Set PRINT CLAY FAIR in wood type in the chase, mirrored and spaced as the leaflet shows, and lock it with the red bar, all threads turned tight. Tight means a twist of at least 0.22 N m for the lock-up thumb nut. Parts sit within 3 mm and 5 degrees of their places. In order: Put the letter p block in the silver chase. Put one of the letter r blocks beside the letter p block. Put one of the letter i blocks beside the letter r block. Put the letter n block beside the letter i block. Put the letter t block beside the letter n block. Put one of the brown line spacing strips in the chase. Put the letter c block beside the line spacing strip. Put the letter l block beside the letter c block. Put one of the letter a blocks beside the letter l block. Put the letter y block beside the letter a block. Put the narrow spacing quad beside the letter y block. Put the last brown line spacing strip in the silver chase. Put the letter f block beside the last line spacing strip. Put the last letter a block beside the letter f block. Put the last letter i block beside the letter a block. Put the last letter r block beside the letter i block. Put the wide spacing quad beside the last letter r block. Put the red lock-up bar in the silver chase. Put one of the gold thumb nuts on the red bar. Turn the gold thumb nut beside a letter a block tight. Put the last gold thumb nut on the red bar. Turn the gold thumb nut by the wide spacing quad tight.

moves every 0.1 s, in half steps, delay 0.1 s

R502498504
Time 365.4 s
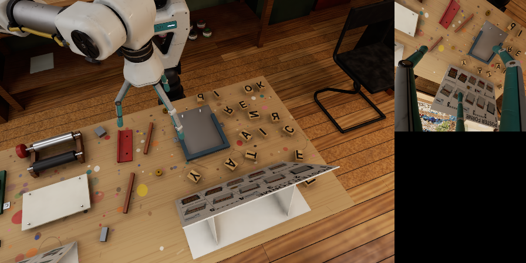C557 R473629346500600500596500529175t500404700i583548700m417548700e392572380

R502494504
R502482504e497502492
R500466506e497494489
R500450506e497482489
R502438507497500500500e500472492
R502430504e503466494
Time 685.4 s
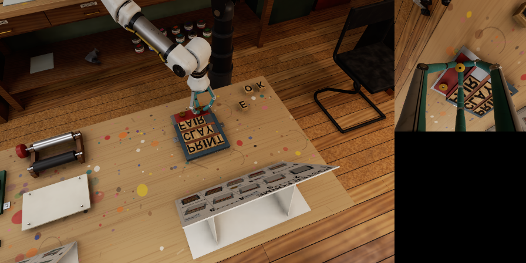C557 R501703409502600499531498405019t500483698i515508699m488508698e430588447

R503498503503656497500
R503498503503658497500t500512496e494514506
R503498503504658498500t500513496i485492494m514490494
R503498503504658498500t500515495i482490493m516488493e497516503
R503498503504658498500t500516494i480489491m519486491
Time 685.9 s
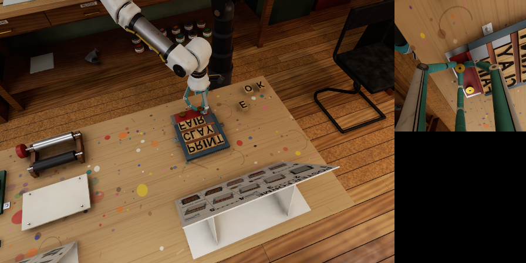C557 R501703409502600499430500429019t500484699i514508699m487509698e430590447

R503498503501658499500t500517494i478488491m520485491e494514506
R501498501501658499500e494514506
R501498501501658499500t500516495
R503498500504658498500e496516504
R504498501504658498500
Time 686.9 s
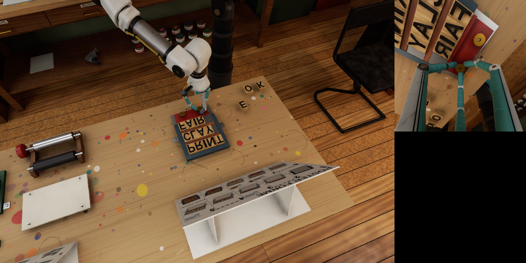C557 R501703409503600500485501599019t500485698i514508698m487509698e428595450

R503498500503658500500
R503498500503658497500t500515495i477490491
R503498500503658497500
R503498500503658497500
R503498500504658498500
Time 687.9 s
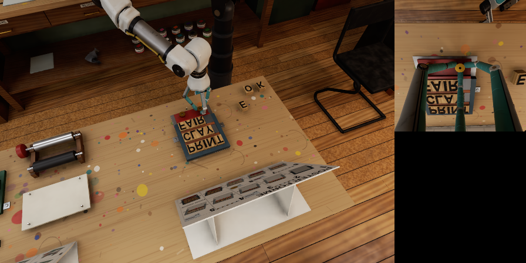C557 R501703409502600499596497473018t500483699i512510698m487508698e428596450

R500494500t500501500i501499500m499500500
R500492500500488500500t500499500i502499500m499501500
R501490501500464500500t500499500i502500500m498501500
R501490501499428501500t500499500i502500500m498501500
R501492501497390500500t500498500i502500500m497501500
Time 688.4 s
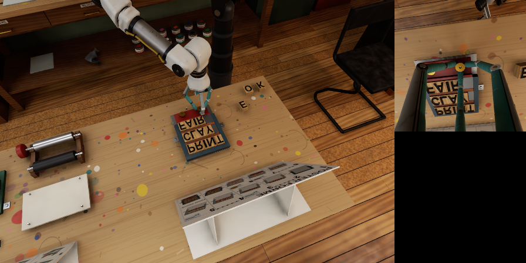C557 R501702409503600499598497478024t500481699i516511699m486509698e428595450

R501496501496364502500t500498499i502500499
R502498504496350502500m498501500
R503498503496344502500t500499500i502501500m498501500e493538510
R503498503497342503500t500499501m498501501
R503498503497342503500t500499501i502500501m498501501e493534507
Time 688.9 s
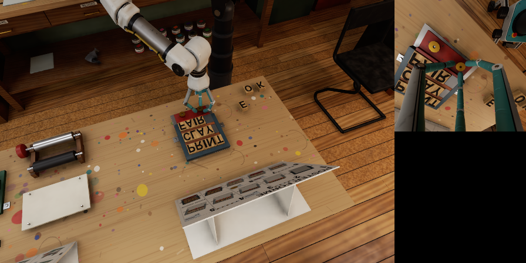C557 R502702409503600499574499568030t500478698i518512698m482511698e428596451

R502498504497342503500t500499501
R503498503496342502500m499500500e503494494
R501498501496342502500t500499500
R500498503496342502500e504488496
R500498503496342502500
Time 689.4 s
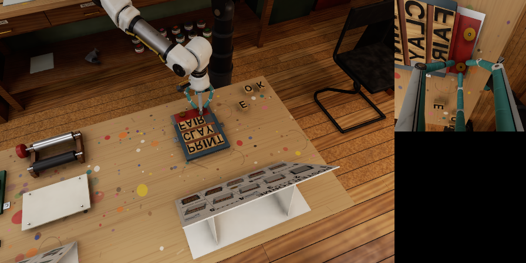C557 R502702409502600499472501596033t500477699i520511699m480511699e428594450

R503498503496342502500e503492494
R503496503497342503500
R501496501497342503500e505492491
R500500503497342503500
R501498501497344500500e500492500
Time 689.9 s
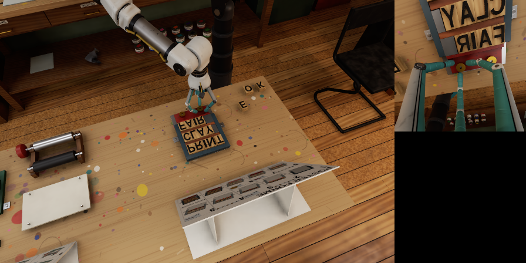C557 R502702409501600499400501507033t500477699i520511699m480511699e429592448

R500498503497342500500
R500496503497342500500e500490500
R500498503496342502500
R501498501496342502500e503494497
R500498503496342502500
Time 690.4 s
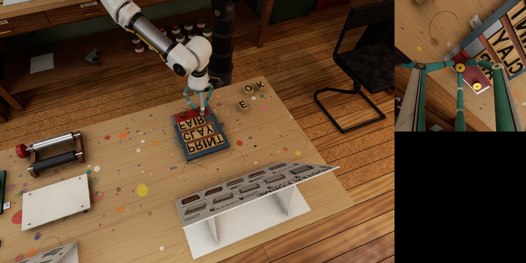C557 R502702409502600499440500420033t500477699i520511699m480511699e430589448

R501498501497344503500e500496497
R500502503497344503500
R501504501497362503500
R501506501499394501500e503498494
R501506501499434501500t500504500i496498500m504498500
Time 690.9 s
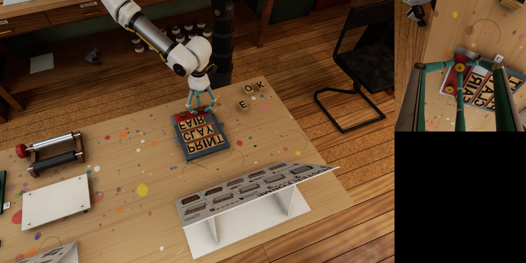C557 R502703409502600499546498411033t500477699i520511699m480511699e431588447

R501502501500466500500
Rt500504500i496498500m504498500
Rt500499500i496498500m504498500
Rt500504499i497498499m503498499
Rt500511497i488493496m511494496
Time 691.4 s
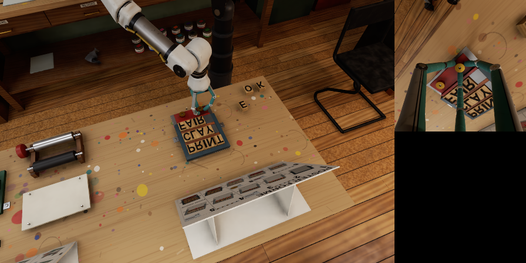C557 R502703409502600499559498419023t500479699i514508699m486508699e431588447

Rt500518494i480489492m519489492
Rt500520493i478487490m521487491
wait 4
R501498501499524499500
R501498501499552499500
R501498501500594500500e499506501
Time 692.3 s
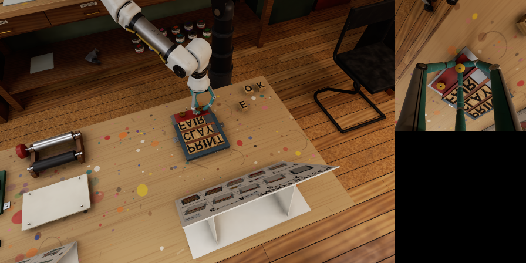C557 R501703409502600499544498410020t500481699i515506698m488509698e431588447

R500498500501624499500i477490491m519486491
R499498501501644499500i476493491m518484491e494512506
R497498503503654497500t500515495i475495491m518482491
R499498504503658497500e497514506
R499498504504658498500i475496490m517482491
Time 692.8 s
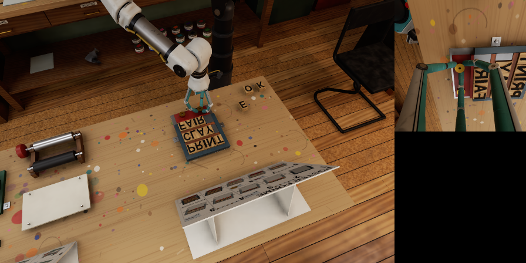C557 R501703409502600498457499410018t500483698i514504698m488510698e430589447

R499498504504658498500e494514506
R500498506504658498500i474496490e493516507
R500500506504658498500
R502500507504658498500e493516507
R502498507504658498500i475496491
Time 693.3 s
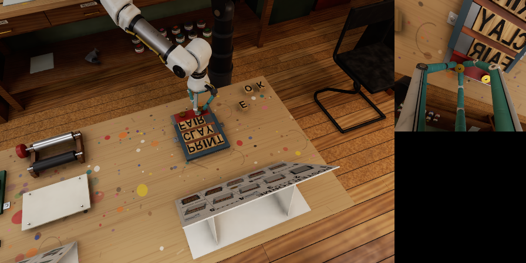C557 R501703409502600499400502498018t500483698i513506698m487509698e429592448

R502498507503658497500e493516510
R504498507501656499500
R504498507501648499500i475498491m518482491e497520506
R506498506501616499500
R506498506501578499500
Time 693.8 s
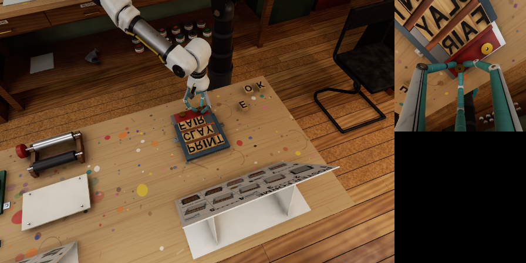C557 R501703409502600499448502585018t500483698i513506698m487509698e428595450

R506498506501542499500
hold
Ri483489493m517482491
hold
Ri484487493m518481491
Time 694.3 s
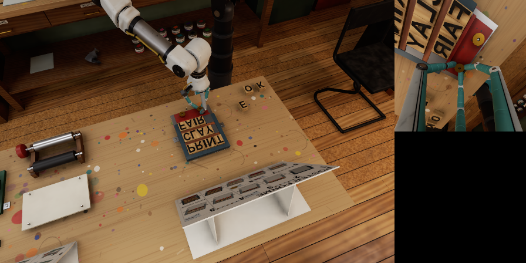C557 R501703409502600499464501593018t500482698i508512697m488508698e428595450

R504498501
R504498501500506500500t500524491i474481486m527476484
R504498501500522500500t500526490i472480485m529475483
R504498501501538499500t500527490i472479485
R504498501501552499500i472479485e499510501
R504498501501556499500
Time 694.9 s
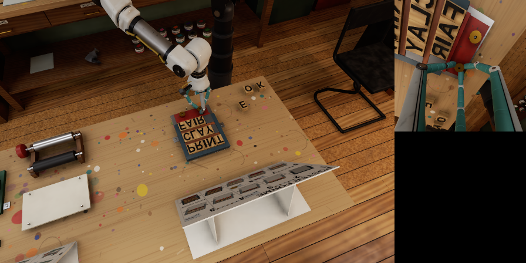C557 R501703410502600500480501598017t500482698i509510697m490509698e428595450

R503498500501556499500
R503498500500544500500i471479484m526474483
R503498500500528500500
hold
Rm524472483
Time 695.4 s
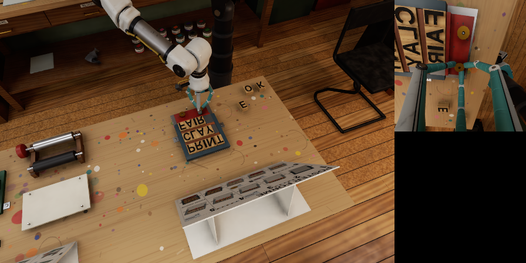C557 R502703410502600499508501600017t500482698i511508698m492509697e428596450

hold
hold
R501498499500518500500t500530488i466478482m527470481e499508501
R501498499501536499500t500531487i466478481m527469480
R501498499501550499500
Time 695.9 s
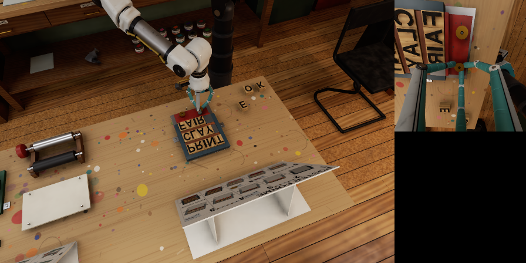C557 R502703410502600499519500598017t500482698i512508698m492509697e428596450

R501498499501552499500i465478481
R500498497500538500500
R499498499500522500500i464480481m524468481
hold
Rm522466481
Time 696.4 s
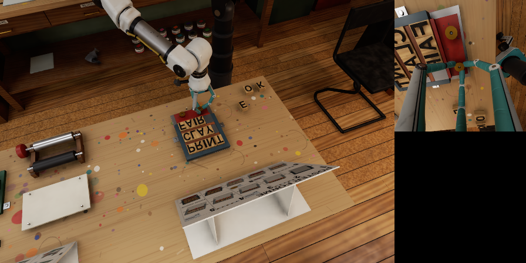C557 R502703410502600499538500593017t500482698i514506698m494509697e428597450

hold
hold
R499498499500514500500e497508503
R499498499500522500500t501532487i463482481m521465481
R499498499500522500500
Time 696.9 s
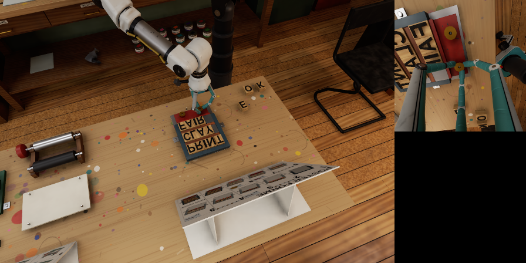C557 R502703410502600499543500591017t500482698i514506698m494509697e428597450

hold
Rt501532487m520463481
hold
hold
R497498500500514500500t501532487i462483481m519462481
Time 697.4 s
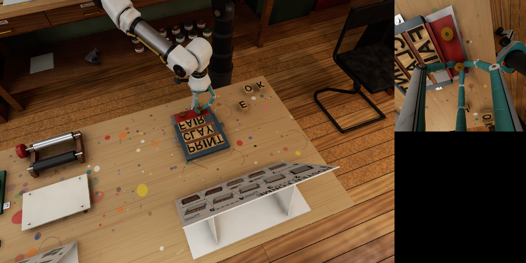C557 R502703410502600499547499588017t500482698i514506698m494509697e428597450

R497498500500524500500
R497498500500524500500
Rt501532487i463484482m518461481
Rt501532487
Rt501532487
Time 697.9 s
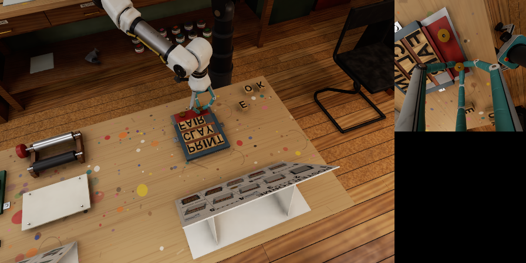C557 R502703409502600499556499583017t500482698i514507698m493509697e428597450

Rt501532487i462484481m517460481
Rt501532487
R497498500500494500500t501516495i480492493m511480492
R497498500500480500500t500499500i500500501m501500500e497502503
R497498500500474500500i501500500m499500500
R497500500500478500500t500499500i501500500m498500500
Rt500498500i502500500
